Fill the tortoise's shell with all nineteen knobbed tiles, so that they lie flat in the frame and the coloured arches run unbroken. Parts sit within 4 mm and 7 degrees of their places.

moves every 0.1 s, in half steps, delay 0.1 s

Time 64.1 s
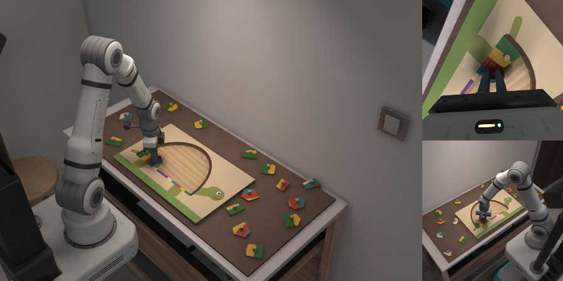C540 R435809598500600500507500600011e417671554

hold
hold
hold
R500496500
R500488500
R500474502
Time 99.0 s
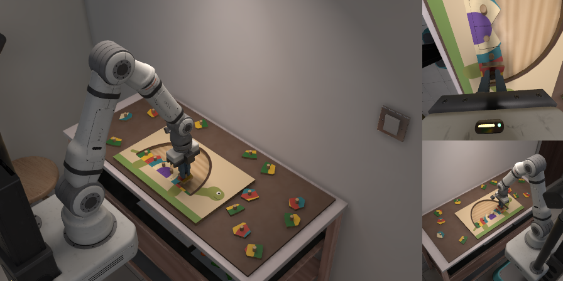C540 R466803567500600500575500566011e429666534

R498526500
R496522498
R496514498
R500510500
R500504500
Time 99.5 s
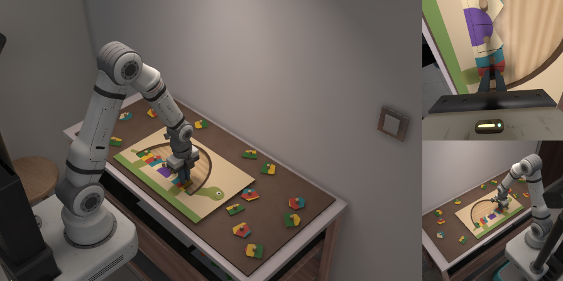C540 R465809567500600500575500566011e433669537

hold
hold
R500502500500500500510
hold
hold
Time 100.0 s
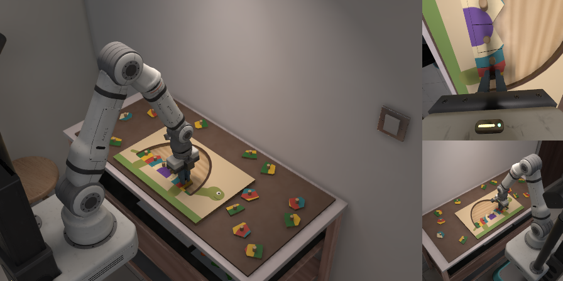C540 R465809567500600500575500566012e433669538

hold
R500494500
R500488500
R502476498500502500500
R507460495500506500500
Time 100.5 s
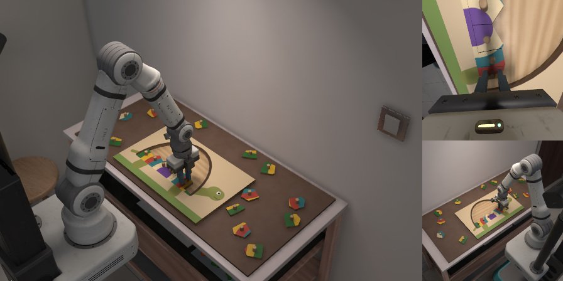C540 R465808567500600500575500566021e432669537

R522456485500516500505
R543466469500530500500
R565482452500546500500
R582494440500558500500
R591498433500566500500
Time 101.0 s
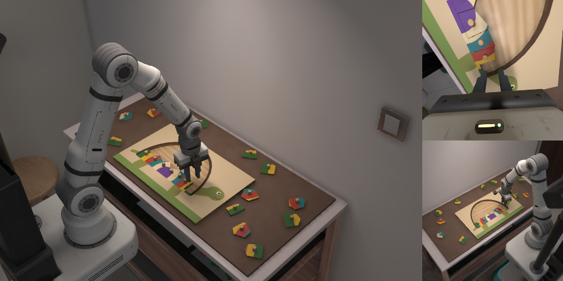C540 R475800560500600500589500546026e431666530

R596500430500570500500
R598500430500570500500
R596500430498570500500
R589502435498564498500
R576502447498556498500
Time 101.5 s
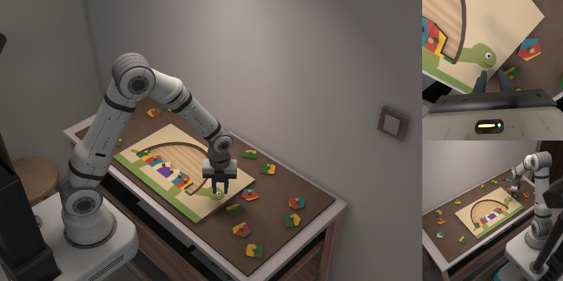C540 R499800543499600500599501487026e443669523

R556504461500540498500
R533504476500524498500
R515506488500510500500
hold
hold
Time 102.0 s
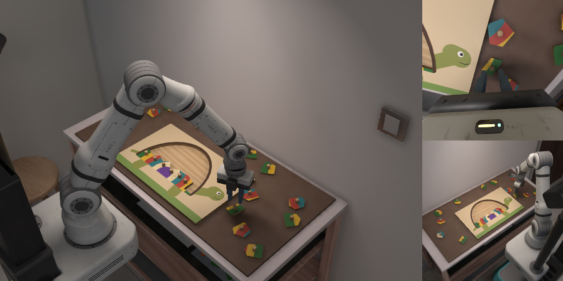C540 R510801536500600500593500462026e451673519

hold
hold
hold
R498512500
R496522500
R496534502
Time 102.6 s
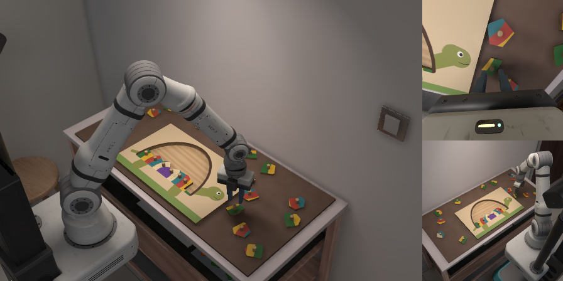C540 R509802536500600500593500463026e451674519

R498538502
R498534500
R498524498500500500474
R498512498
R500504500
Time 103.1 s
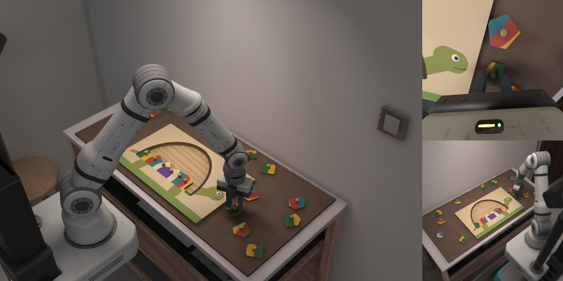C540 R509810536500600500593500463026e456677521

hold
hold
hold
hold
R500492500
R498480500
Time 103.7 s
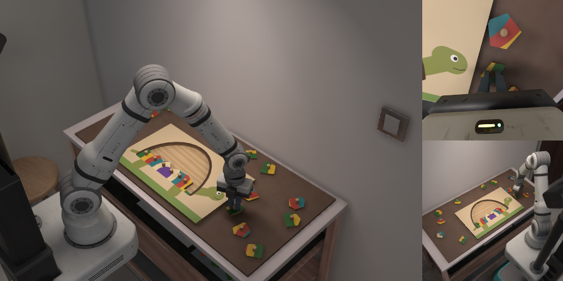C540 R509811536500600500593500463011e456678521

R494460503
R487446508500498500500
R466452522500490500500
R444468537500484500500
R420486554500478500500
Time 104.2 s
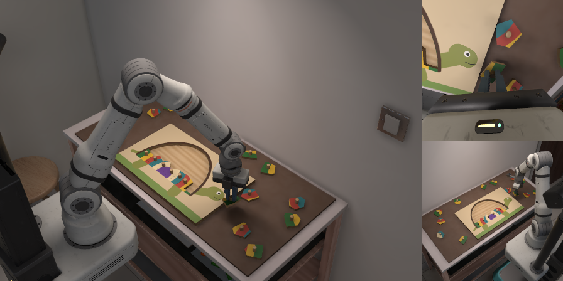C540 R504801539500600500594500467011e449672520

R405494564500474500500
R395498569500472500500
R397500568500472502500
R410500559502476502500
R427502549502480502500
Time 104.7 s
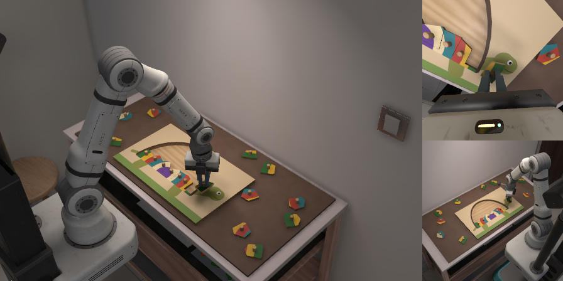C540 R483800553501600499599499486011e435666526

R453504532500486500500
R474506517
R491506505
R498504500502500502500
hold
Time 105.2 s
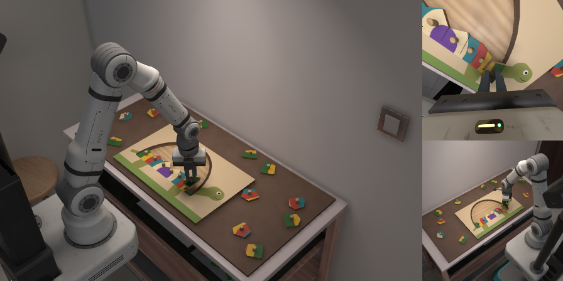C540 R472801560500600499600500496011e430665530

hold
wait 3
R500508502
R500518504500498500500
R502528504
R502530502
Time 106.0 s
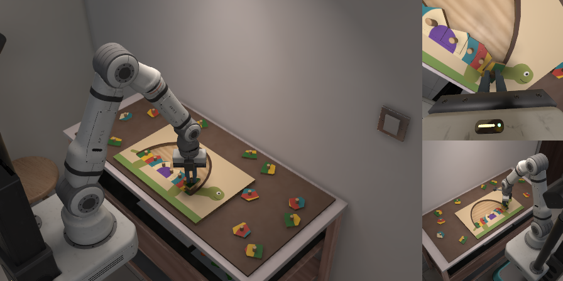C540 R472803561500600500600500497011e432666531

R500526500
R500520498
R500514498
R500510500
R500504500
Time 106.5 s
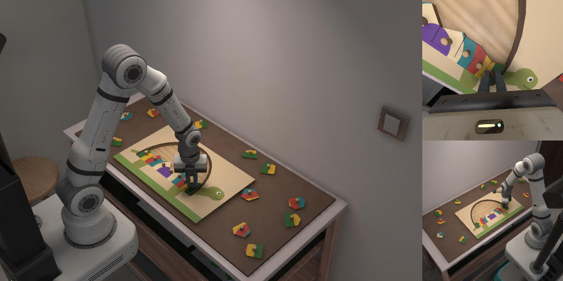C540 R472809561500600500600500497011e436669534

hold
hold
R500502500
hold
hold
R500502500500500500510
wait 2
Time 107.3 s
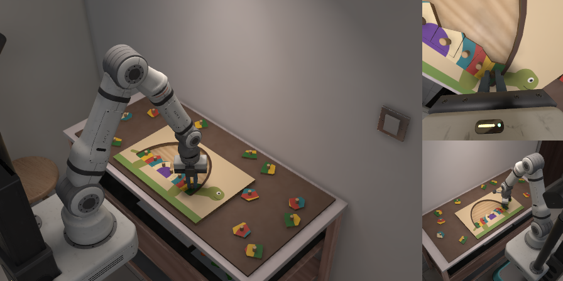C540 R472809561500600500600500497013e437669534

hold
R500496500
R500490500
R498474502
R497456508500498500500
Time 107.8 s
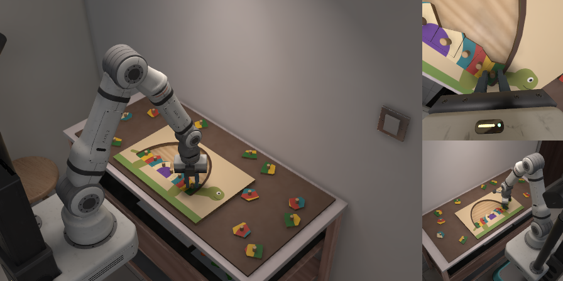C540 R472808561500600500600500497021e436669534

R493454529500494500505
R488466556500488500500
R482482587502484500500
R477492611502480500500
R475498626502478500500
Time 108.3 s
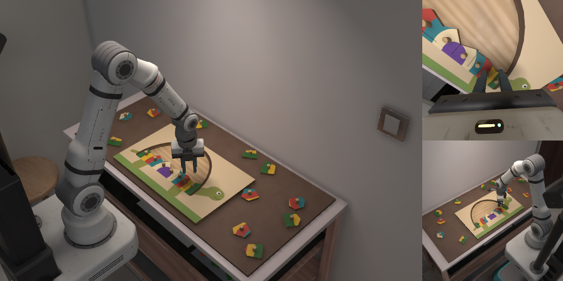C540 R469800574500600501600500506026e430666534

R473502630502476500500
R471502632502476502500
R471500632504476502500
R471500632504476502500
R473500630504476500500
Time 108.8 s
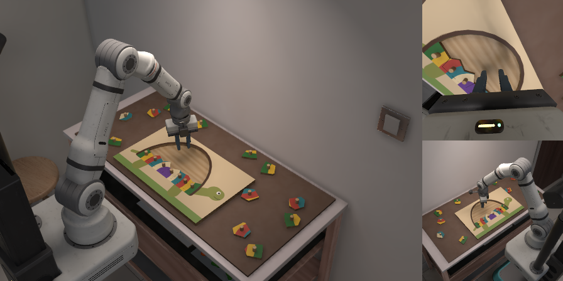C540 R462800607499600502596500526026e428673551

R473500630502476500500
R473500632502476502500
R473500632504476502500
R473500630504476502500
R471500630504476502500
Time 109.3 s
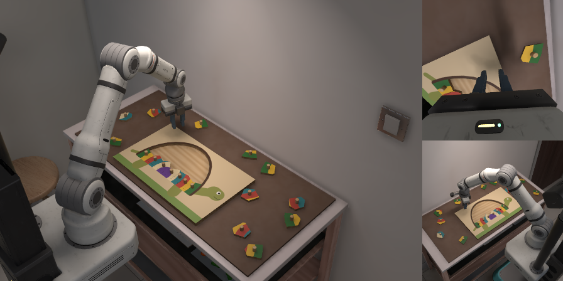C540 R456800636498600503590500544026e426685568

R471500630502476502500
R473502630502476502500
R475500628502476500500
R476502620504478500500
R478502603504480502500
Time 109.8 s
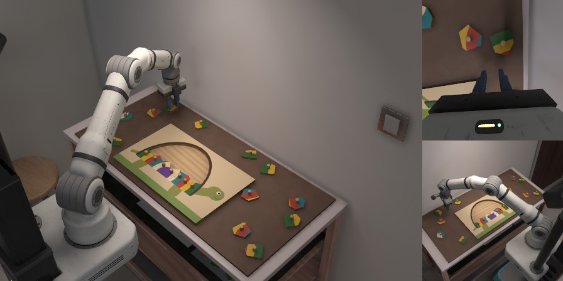C540 R448800672496600504577500564026e424705586

R485504574502486502500
R493504545502492500500
R496504521
R499502506
hold
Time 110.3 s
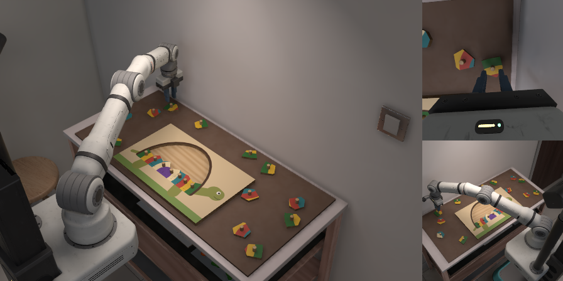C540 R445801686495600504571500570026e422725595

hold
hold
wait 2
R500510500
R498520498
R498532498
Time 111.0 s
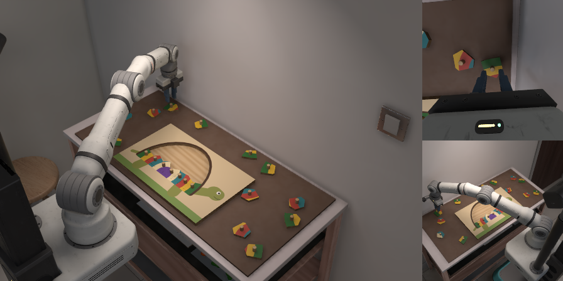C540 R445803686496600505571500570026e422725595

R498536498
R498534498
R500524498500500500474
R500510500
hold
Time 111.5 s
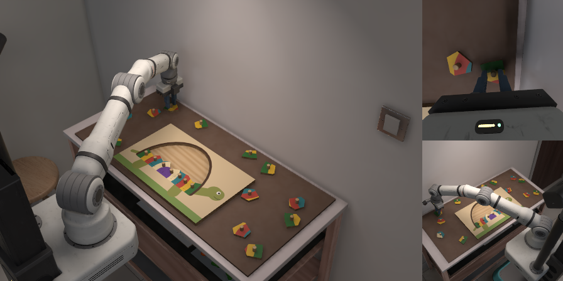C540 R444810685496600505571500570019e422727596

hold
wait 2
R500498500
R500490500
R500480498
R501460494500504500500
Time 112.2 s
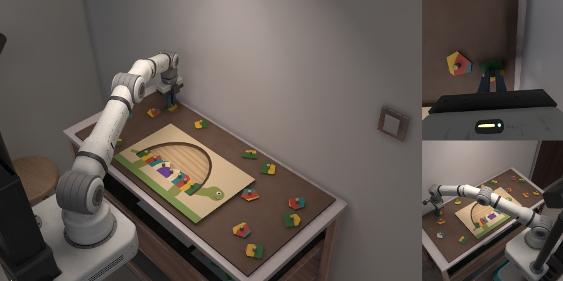C540 R445810686496600505571500570011e423728596

R504448485500510500500
R512452462500528500500
R519468435500546502500
R525482408500566502500
R530492394500578500500
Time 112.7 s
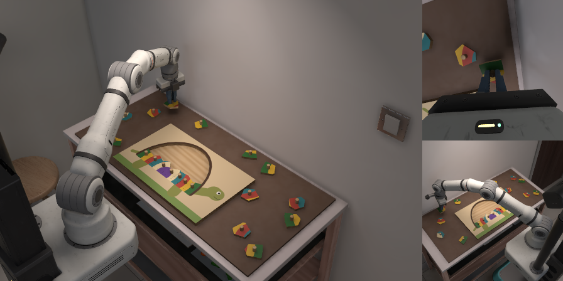C540 R447800676496600506586500552011e423713590

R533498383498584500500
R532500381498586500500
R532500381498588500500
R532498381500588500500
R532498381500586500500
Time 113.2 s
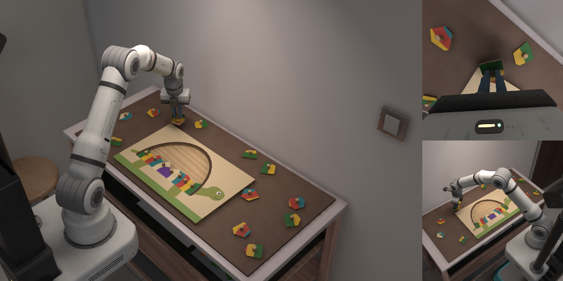C540 R456799648501600507598500480011e425691574

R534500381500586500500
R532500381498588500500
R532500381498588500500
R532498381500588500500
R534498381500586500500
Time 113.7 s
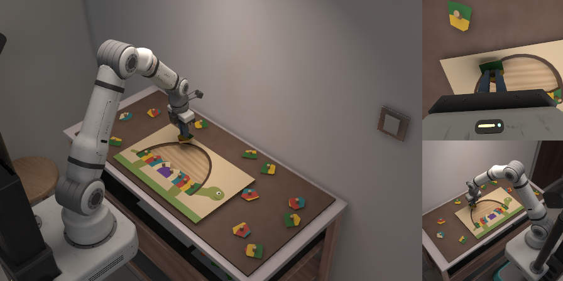C540 R464799618506600504557500418011e427678559

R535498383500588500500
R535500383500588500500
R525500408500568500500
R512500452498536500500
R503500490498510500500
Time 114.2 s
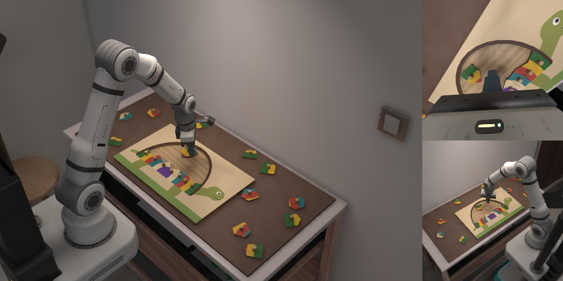C540 R472799591507600500493501400000e429671545

hold
hold
R499500506500496500526
R496500517500492502500
R491500539500478504500
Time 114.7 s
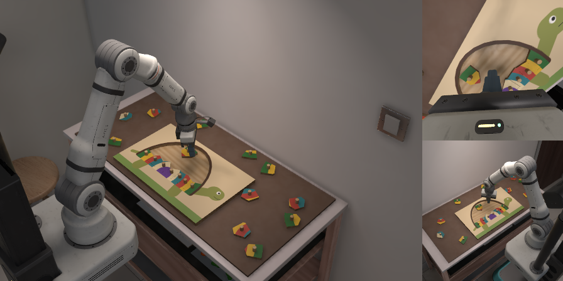C540 R472799592507600500493500400000e430671545

R485500560501466506500
R482504573499458508500
R484504570499460508500
R488504552499470506500
R492504531500484504500
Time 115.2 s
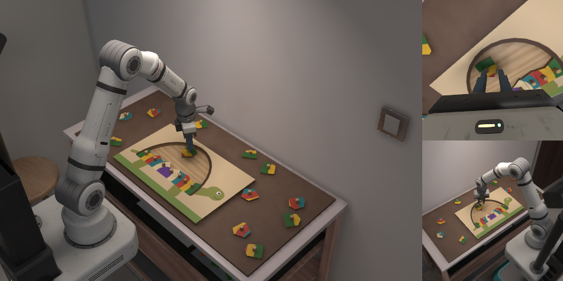C540 R468800607501600500523500403026e430675552

R497504512500494502500
R500500502500498500500
hold
hold
R500500500
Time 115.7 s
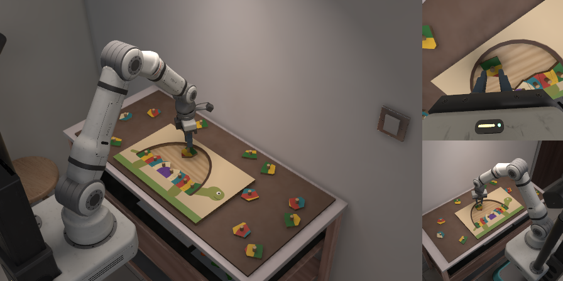C540 R468800609500600500527500404026e431677555

hold
hold
R498508500
R498518498
R498526498
R498528500
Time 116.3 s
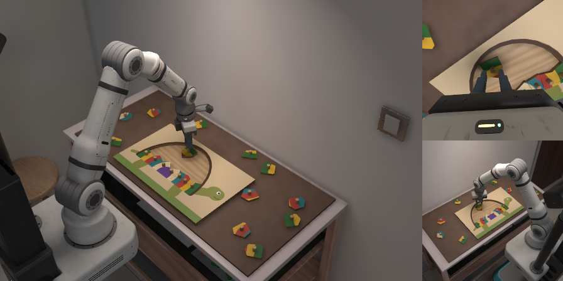C540 R467803609500600500527500404026e431677555

R498528500
R500526500
R500520498
R500512500500500500474
R500504500
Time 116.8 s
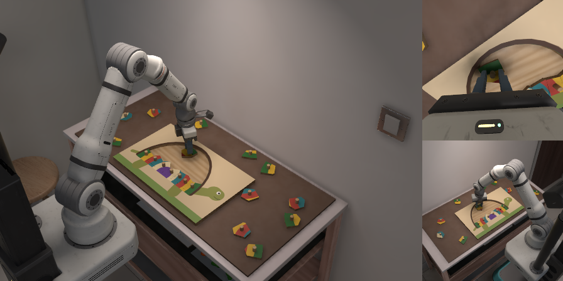C540 R467809609500600500527500404026e433680559

hold
hold
hold
hold
hold
R500492500
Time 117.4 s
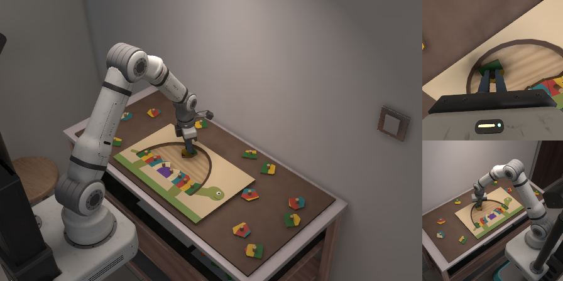C540 R467809609500600500527500404011e433681559

R500484500
R500466500
R500454498
R501456494500504500500
R502472486500512500500
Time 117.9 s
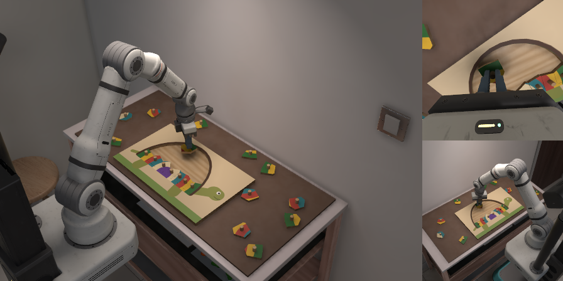C540 R467803609500600500527500404011e431678556

R508488467500528500500
R514496446500546500500
R521498421500564500500
R525500406500576498500
R526498398500582498500
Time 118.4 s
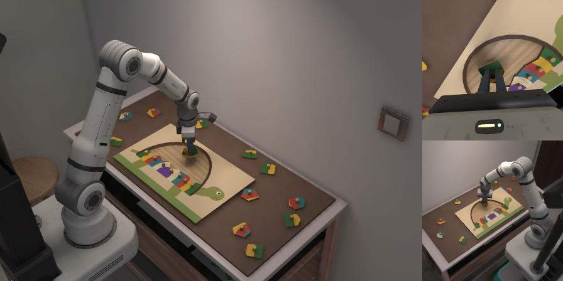C540 R471800597500600500491500400011e431673549

R527498400500582498500
R524500411500572500500
R520502427498560500500
R513504454498538498500
R505506475498520498500
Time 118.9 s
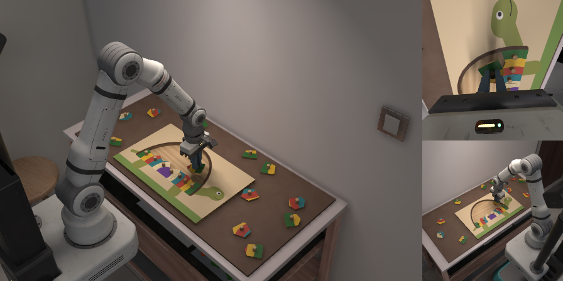C540 R477800575500600500434500424011e433669537

R501506490500508500500
hold
hold
R500500502
hold
hold
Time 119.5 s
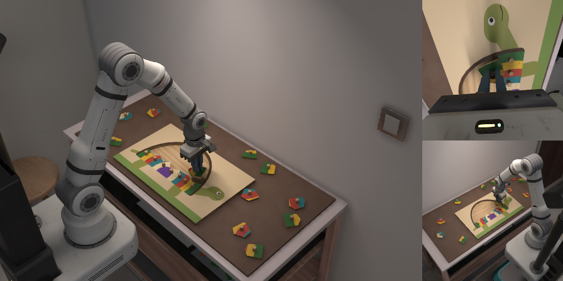C540 R477801573501600499430500428011e434669536

hold
R500510500
R502520502500498500500
R502530502
R502530500
R500528498
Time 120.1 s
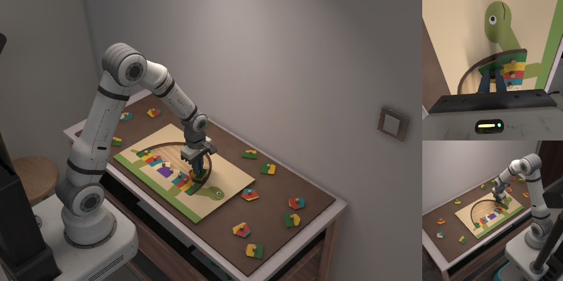C540 R477804573501600499431500428011e436670538

R500522498
R500514498
R500508500
R500504500
hold
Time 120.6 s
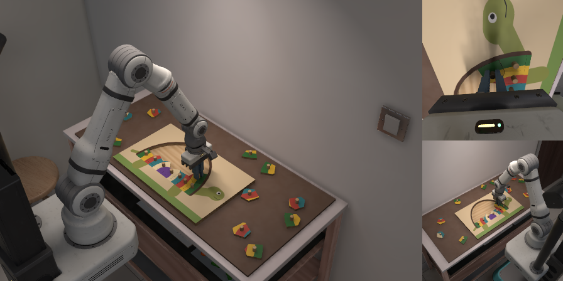C540 R477809573501600499431500428011e439673540

hold
R500504500500500498510
hold
hold
hold
R500494500
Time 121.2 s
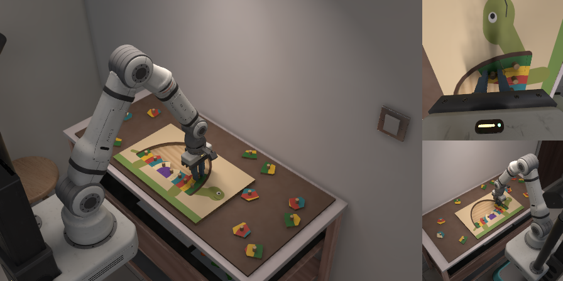C540 R477810573501600499431500428021e439673541

R500488500
R504474498
R509458495500498500500
R529454487500492500505
R555466475500484500500
